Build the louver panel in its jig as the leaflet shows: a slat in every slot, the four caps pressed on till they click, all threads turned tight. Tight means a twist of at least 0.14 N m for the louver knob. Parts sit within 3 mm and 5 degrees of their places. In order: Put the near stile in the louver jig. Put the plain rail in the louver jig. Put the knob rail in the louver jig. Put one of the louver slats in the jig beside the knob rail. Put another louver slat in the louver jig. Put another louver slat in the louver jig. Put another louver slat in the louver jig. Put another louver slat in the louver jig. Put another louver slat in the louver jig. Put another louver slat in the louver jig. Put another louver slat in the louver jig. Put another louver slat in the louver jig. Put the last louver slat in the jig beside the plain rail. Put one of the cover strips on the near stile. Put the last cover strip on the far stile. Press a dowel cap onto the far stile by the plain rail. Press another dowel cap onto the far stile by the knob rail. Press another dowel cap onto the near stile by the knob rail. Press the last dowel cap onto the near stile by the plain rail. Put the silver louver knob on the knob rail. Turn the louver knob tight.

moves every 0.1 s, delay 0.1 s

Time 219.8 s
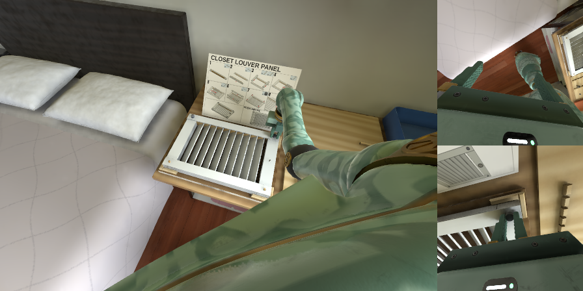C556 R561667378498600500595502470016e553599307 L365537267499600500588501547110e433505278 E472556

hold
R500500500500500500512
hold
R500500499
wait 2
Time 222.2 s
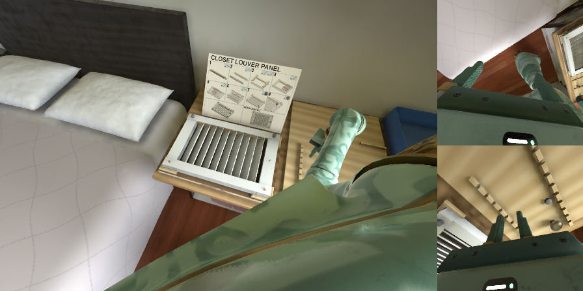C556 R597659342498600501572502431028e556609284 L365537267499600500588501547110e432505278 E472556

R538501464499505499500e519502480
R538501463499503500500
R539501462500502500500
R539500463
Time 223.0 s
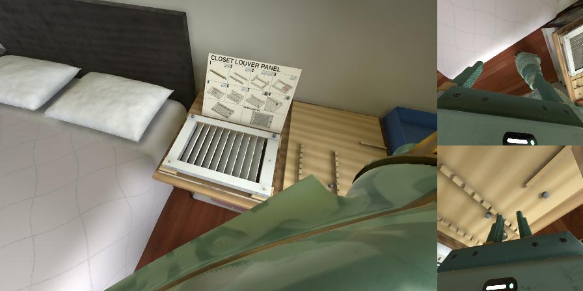C556 R630660310498600501567502426028e573609267 L365537267499600500588501547110e432505278 E472556

R536504465
R529514471
R521523479
R511524489
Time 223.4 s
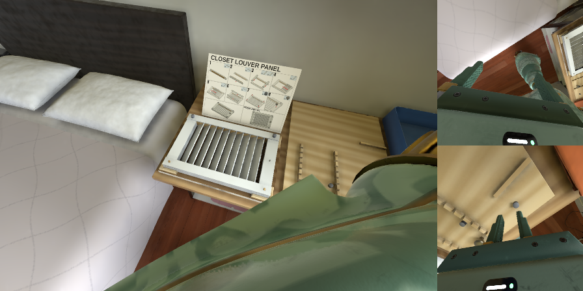C556 R644665297498600501567502425028e583605260 L365537267499600500588501547110e432505279 E472556

R504520496
R500511500
R499503500
hold
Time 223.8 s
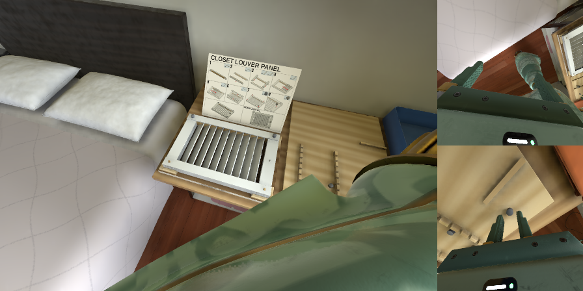C556 R646672295498600501566502425028e586604258 L365537267499600500588501547110e432505278 E472556

R500500500
R500501500
R500504500
R500508500
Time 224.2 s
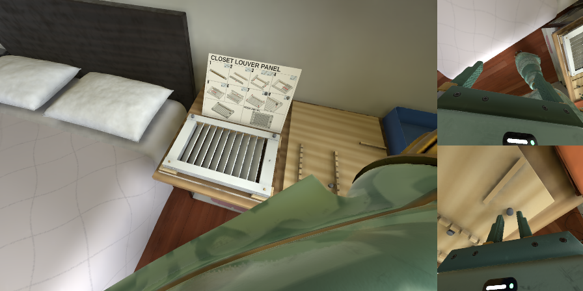C556 R646672295498600501566502425028e586604258 L365537267499600500588501547110e432505278 E472556

R500511500500499500500
R500513500
R500511500
R500508500
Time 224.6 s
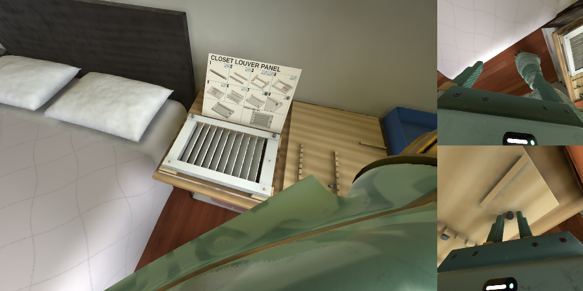C556 R646677295498600501567502426028e587604259 L365537267499600500588501547110e432505278 E472556

hold
R500501500
hold
hold
R500499499500500500472
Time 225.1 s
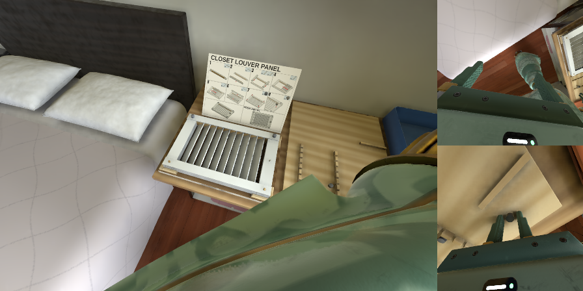C556 R646679295498600501567502426028e587603260 L365537267499600500588501547110e432505278 E472556

hold
R500500500
hold
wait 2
Re503498495
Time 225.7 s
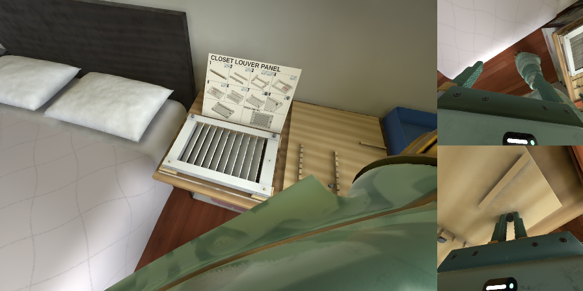C556 R646679295498600501567502426016e587603259 L365537267499600500588501547110e432505278 E472556

Re510493486
R500500500e516488480
Re519485480
R499500500e521483482
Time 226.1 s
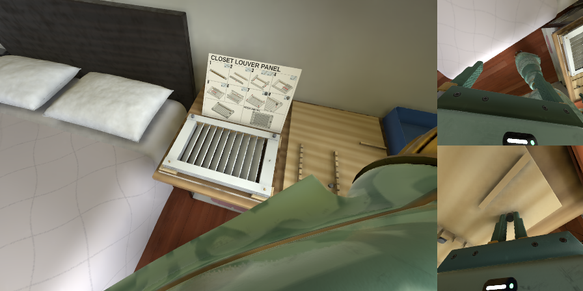C556 R646679295499600500567501426016e591601255 L365537267499600500588501547110e433505278 E472556

Re521482485
R499496500e520482486
R499488500e515484486
R499477500
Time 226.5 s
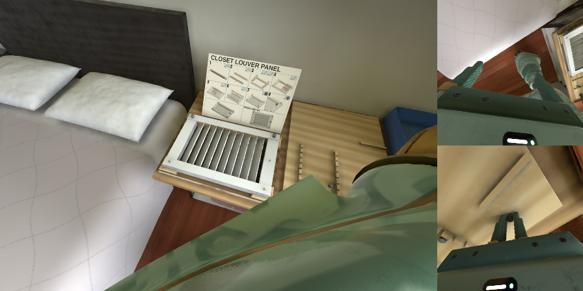C556 R646678295499600500567501425016e600593248 L365537267499600500588501547110e432505278 E472556

R499466501
R492463506
R478469517
R465481526
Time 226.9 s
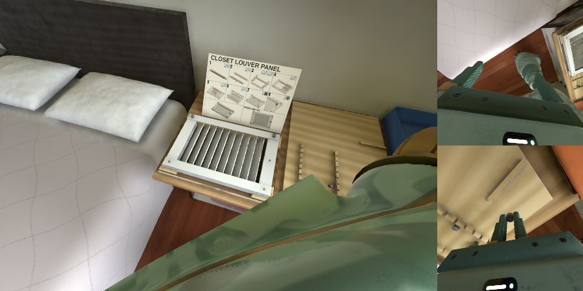C556 R645665296499600501567501425016e603588241 L365537267499600500588501547110e432505279 E472556

R458492531
R456498533
R455499534501499501500
R454499533501498501500
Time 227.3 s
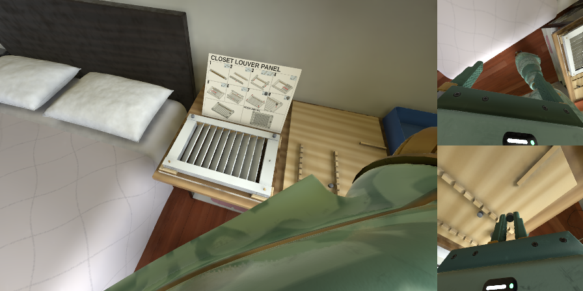C556 R628660308499600500567501426016e602590242 L365537267499600500588501547110e433505278 E472556

R453499530500496500500e490513518
R452498528500494500500
R451498526500492501500
R450498523500489501500
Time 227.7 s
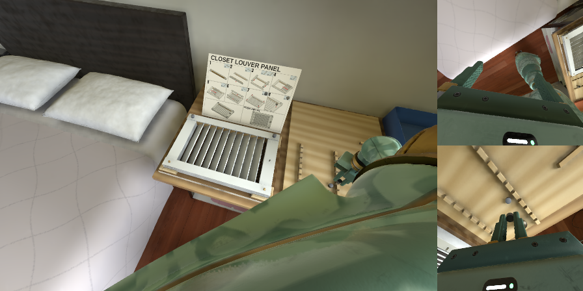C556 R608660322499600500571501430016e598595250 L365537267499600500588501547110e432505279 E472556

R449498519500487501500
R448498515500486501500
R446498511500485501500e485511515
R445499505500484501500
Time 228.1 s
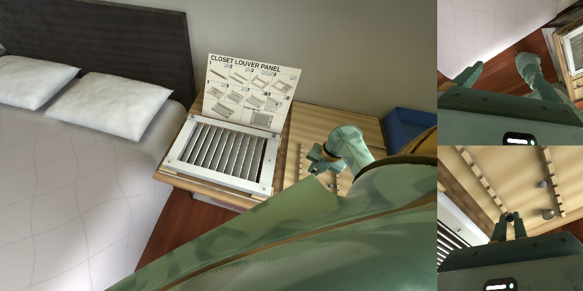C556 R585659330499600500583501444016e594599258 L365537267499600500588501547110e432505279 E472556

R445499497500484501500
R447499489500487501500
R450499481500490501500
R453500474500494501500
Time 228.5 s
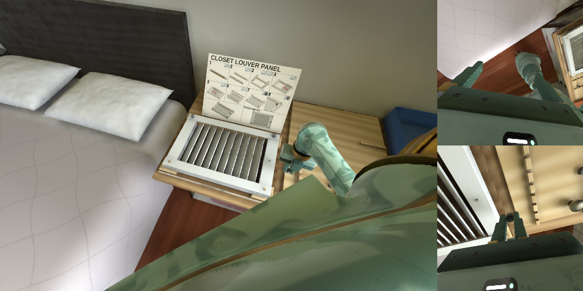C556 R562658329499600500593501464016e587604261 L365537267499600500588501547110e433505278 E472556

R458501470
R466504473
R479509482
R490510491
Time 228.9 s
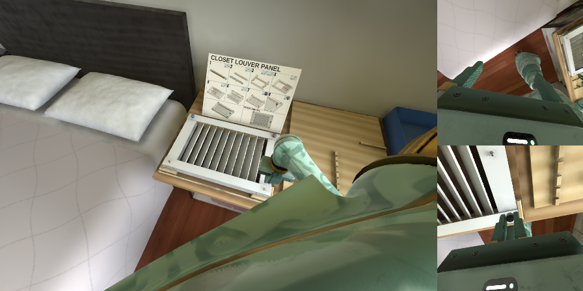C556 R544659318498600500595502469016e580606254 L365537267499600500588501547110e433505279 E472556

R496506496
hold
hold
hold
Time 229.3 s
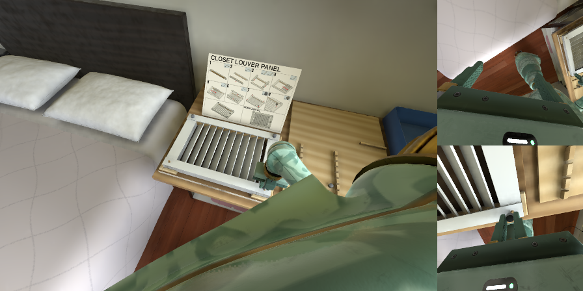C556 R541662315498600500595502469016e579606252 L365537267499600500588501547110e432505278 E472556

R502503500500500499500
R503506500
R502507499
R501507499499500500500
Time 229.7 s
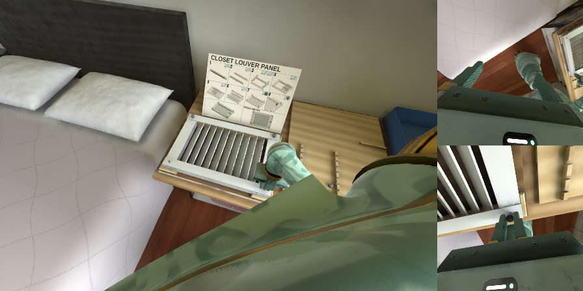C556 R541664315499600500595501469016e579606253 L365537267499600500588501547110e433505278 E472556

R501506499
R500505500
R500504500
R500503500
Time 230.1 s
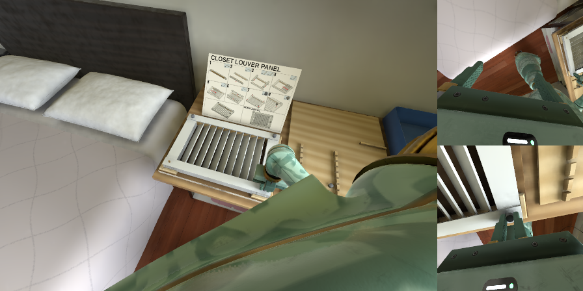C556 R542666315499600499595501469016e579606253 L365537267499600500588501547110e433505279 E472556

R500505500
R500506500
R500507500500500500500
R500509500
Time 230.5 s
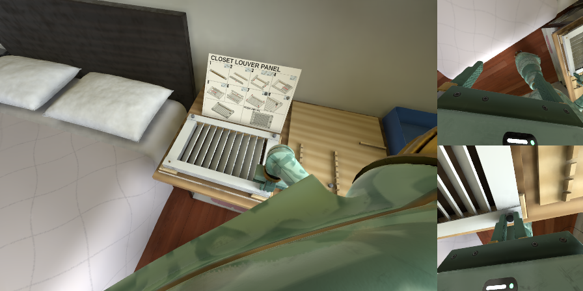C556 R542667316499600499595500469016e579606254 L365537267499600500588501547110e433505279 E472556

hold
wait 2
R500505500
R500502500
R500500500
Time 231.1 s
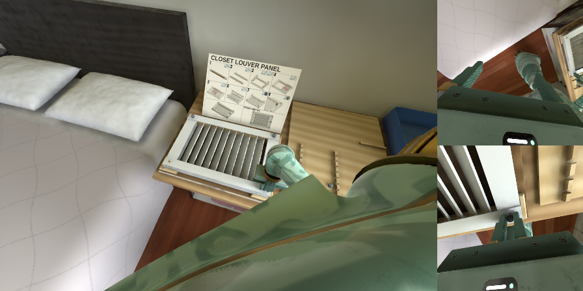C556 R542667316499600499595500469016e579606254 L365537267499600500588501547110e433505279 E472556

R500498500
hold
hold
R500498500
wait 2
R500500500
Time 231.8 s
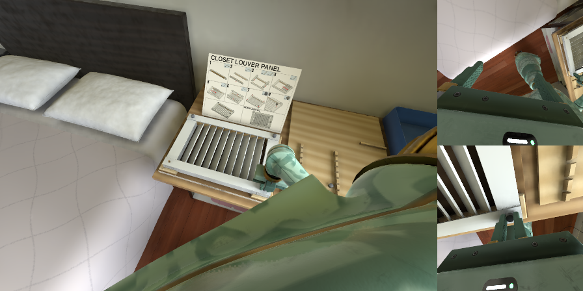C556 R542666315499600499595500469016e579606253 L365537267499600500588501547110e433505278 E472556

R500501500500500500512
hold
hold
hold
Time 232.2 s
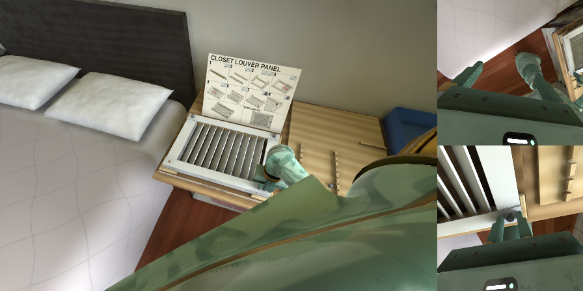C556 R542666315499600499595500469028e579606253 L365537267499600500588501547110e433505279 E472556

hold
hold
R500491499
R502483501500499500500
R512483507501494500500
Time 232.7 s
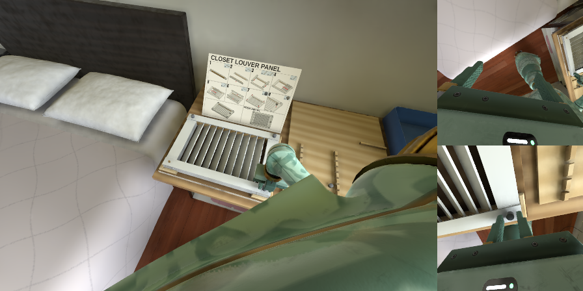C556 R542664315499600499595501469028e579606253 L365537267499600500588501547110e433505278 E472556

R524486513502489500500
R534492517502485500500
R538498519503482500500
R539500520503482500500
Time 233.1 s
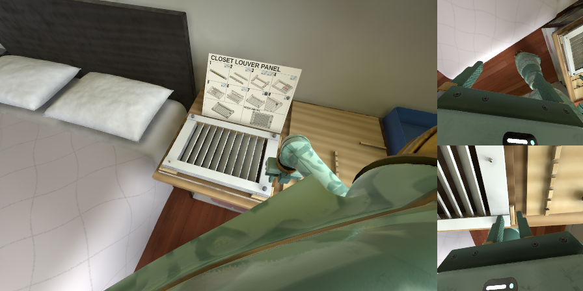C556 R553659321499600502599501487028e587603256 L365537267499600500588501547110e432505278 E472556

R538500519503482500500e526484507
R537499517503482500500e522484505
R536500514503482500500e521484503
R534500512504482501500
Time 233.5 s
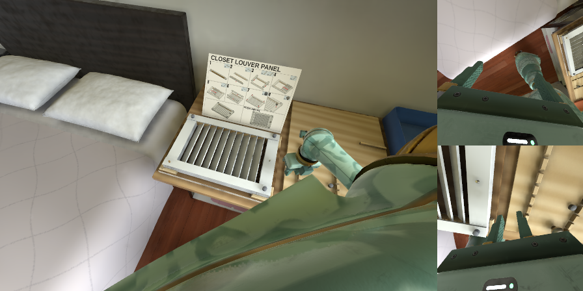C556 R569659329497600506599502514028e599596259 L365537267499600500588501547110e433505278 E472556

R532500510504482501500
R530499508503482501500
R529499506503482501500
R528499504504482501500e510489496
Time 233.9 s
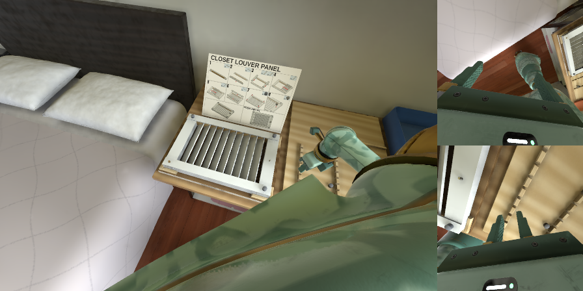C556 R583659334493599510591502540028e607589260 L365537267499600500588501547110e432505278 E472556

R527500501503482501500e508491495
R525500498503482501500
R524500496503481502500
R522500494502481502500
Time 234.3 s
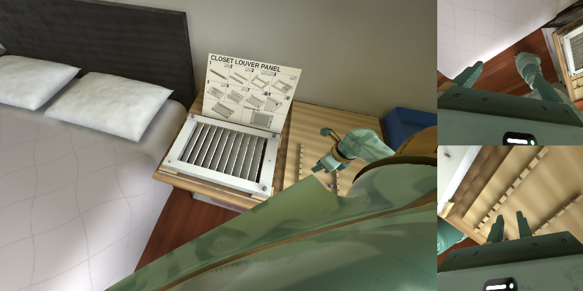C556 R595659334487598512577502564028e611584258 L365537267499600500588501547110e432505278 E472556

R521501493502482502500
R521501490502482502500
R519501487502482502500
R519501486502482502500
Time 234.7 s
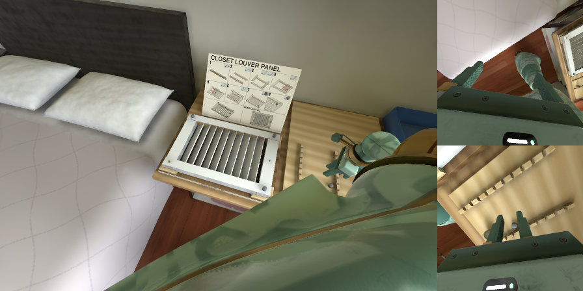C556 R604660330481597511556502583028e615580257 L365537267499600500588501547110e432505278 E472556

R518504486502483502500e499499493
R515514488502485502500e495507498
R511524491501488501500e492512503
R507525494500493500500
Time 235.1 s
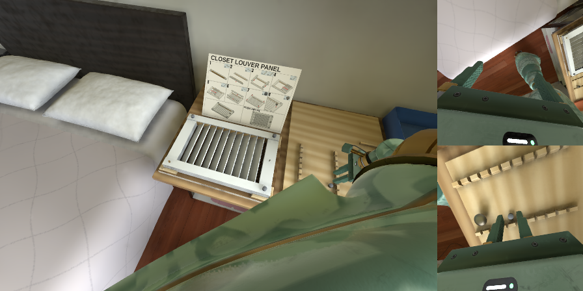C556 R611664325475596509535500594028e614580255 L365537267499600500588501547110e432505279 E472556

R503520498500497500500
R501511499
R500503499
hold
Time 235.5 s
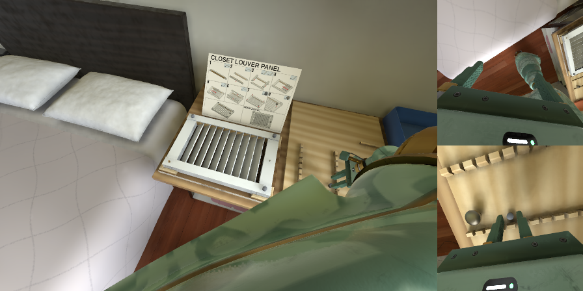C556 R612671324474596508531500595028e611584257 L365536267499600500588501547110e432505278 E472556

hold
R501506499
R502512498500501500500
R502514498
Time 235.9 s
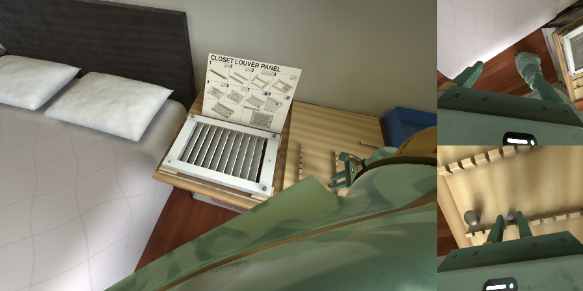C556 R612673323474596508531500595028e611584257 L365537267499600500588501547110e432505278 E472556

R501512499
R500507499
hold
hold
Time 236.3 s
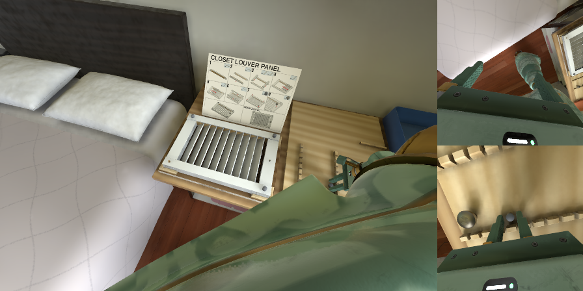C556 R613677323474596509532500595028e609587259 L365537267499600500588501547110e432505278 E472556

R500500500500500500472
hold
hold
hold
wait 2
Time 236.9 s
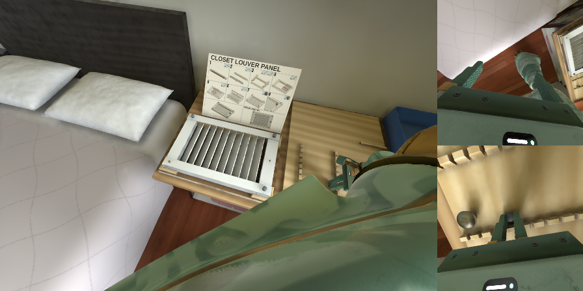C556 R613677323474596509532500595016e609587259 L365537267499600500588501547110e432505278 E472556

R500491500
R500481500
R499470500
R495462500
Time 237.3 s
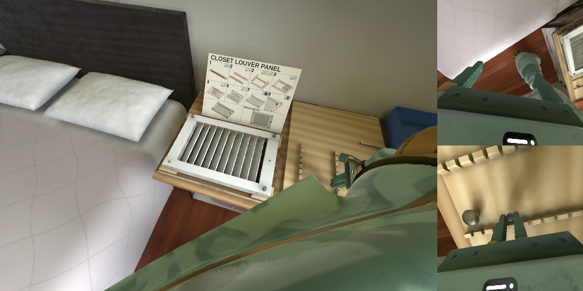C556 R613672323474596509532500595016e611585257 L365537267499600500588501547110e432505278 E472556

R480466503
R462476505
R451487507e498502500
R447495508e494509505
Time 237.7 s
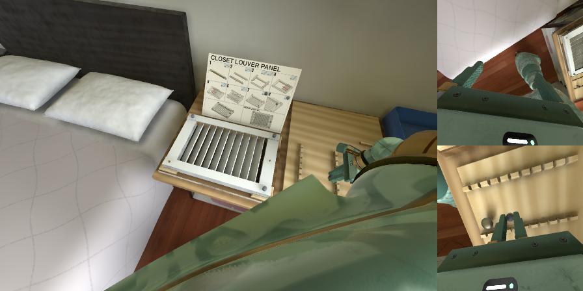C556 R602659325475596508532500595016e616578253 L365537267499600500588501547110e432505279 E472556

R445498508e493512509
R445499507e492513511
R445499507e489515514
R445499507e487517516
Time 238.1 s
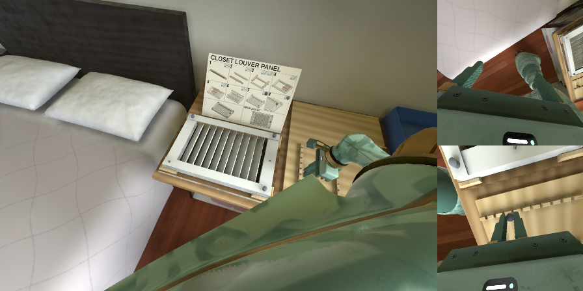C556 R578659328475596508532500595016e613582256 L365536267499600500588501547110e432505278 E472556

R446499508e484518518
R446499508e480520519
R446499507e477521519
R446499507e474522519
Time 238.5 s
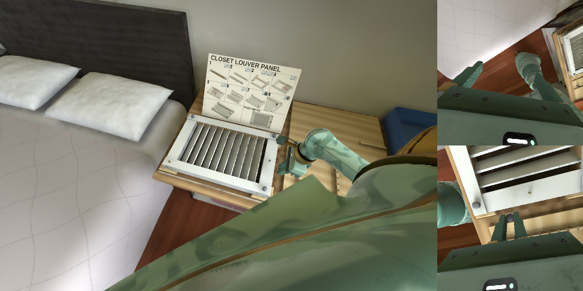C556 R554659331475596508531501595016e605591264 L365537267499600500588501547110e432505278 E472556

R445498507e470522520
R445498507e466521519
R446499507e462519518
R446499507
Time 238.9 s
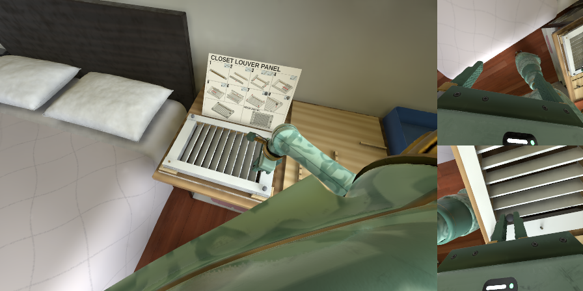C556 R530658334475597507531501595016e592600273 L365537267499600500588501547110e433505278 E472556

R446499508
R446499508
R446499507
R446499507500501500500
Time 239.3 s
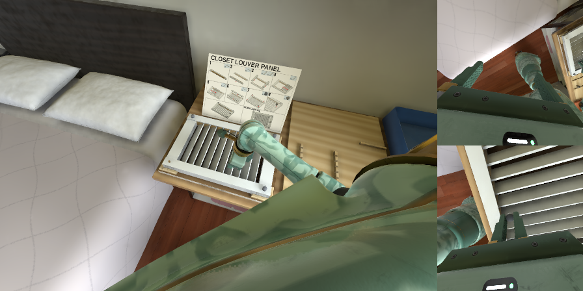C556 R507658338475597507531501595016e574607281 L365537267499600500588501547110e433505278 E472556

R446499507
R446499507
R446499507
R446499507
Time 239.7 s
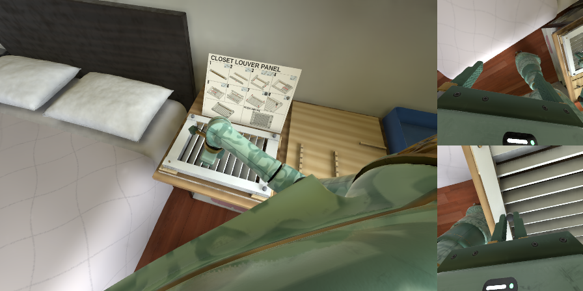C556 R483658341476597507531501595016e554608288 L365537267499600500588501547110e433505279 E472556

R446498507
R447499508
R449500507
R454502506
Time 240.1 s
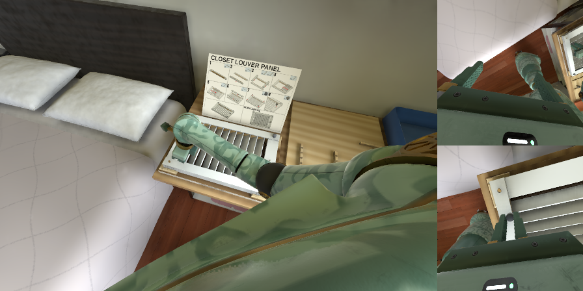C556 R459658344476597507531501595016e533603296 L365537267499600500588501547110e433505279 E472556

R467507505
R482511503501499500500
R494508501
R499502500500500501500
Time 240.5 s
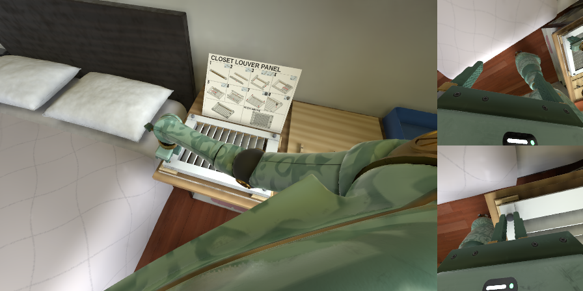C556 R447661346476597507531500595016e519594300 L365537267499600500588501547110e433505278 E472556

hold
hold
hold
hold
R500504498
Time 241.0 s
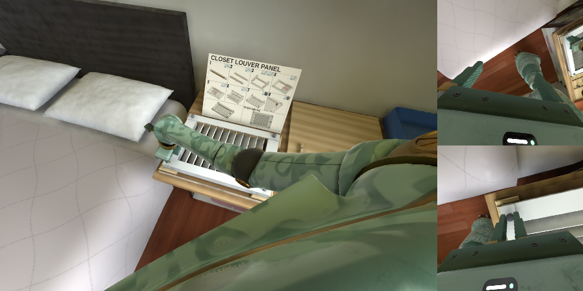C556 R447661346476597507531501595016e519594301 L365537267499600500588501547110e433505278 E472556

R500507497500500501500
R500507498
R500507499500500501500
R500506499
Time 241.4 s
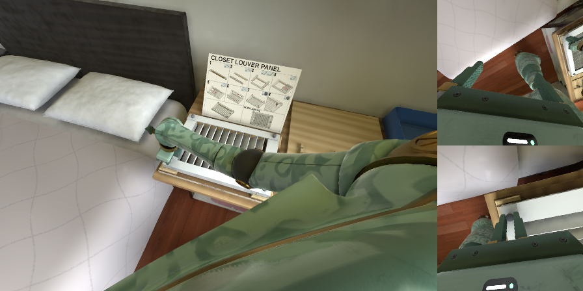C556 R447664345475597507531501595016e518594300 L365537267499600500588501547110e433505279 E472556

R500505500
R500504500
R500505500
R500507500
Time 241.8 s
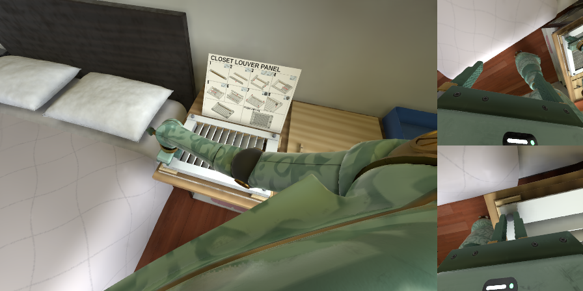C556 R446665346474596507531501595016e518594301 L365537267499600500588501547110e432505279 E472556

R500508500
R500509500
R500511500
hold
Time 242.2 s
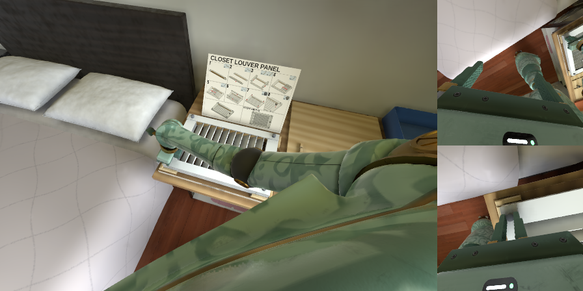C555 R446665346474596508531501595016e517594301 L365537267499600500588501547110e432505279 E472556

hold
hold
R500507500
R500503500
R500500500
